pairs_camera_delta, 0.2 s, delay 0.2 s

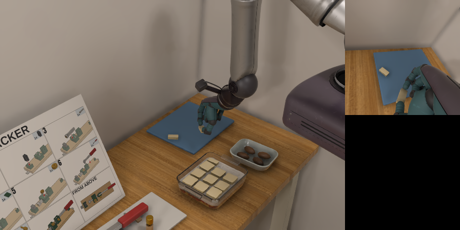R 87 44 1489, -29 87 39, -22 -46 86, 15, tips 17 25 107, 17 67 108, 6 44 68, -10 41 61, -21 40 55. Camera 935, 3 -83 -55

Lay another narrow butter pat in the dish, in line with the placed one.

position x=+48 y=+46 z=-68 rotation rx=-2.9 ry=-16.3 rz=-12.0 grip=-2 thumb thumb_x=+0 thumb_y=+2 thumb_z=-1 index index_x=+0 index_y=-3 index_z=-1 middle middle_x=+0 middle_y=+0 middle_z=+0 ring ring_x=+0 ring_y=+0 ring_z=+0 little little_x=+0 little_y=+0 little_z=+0
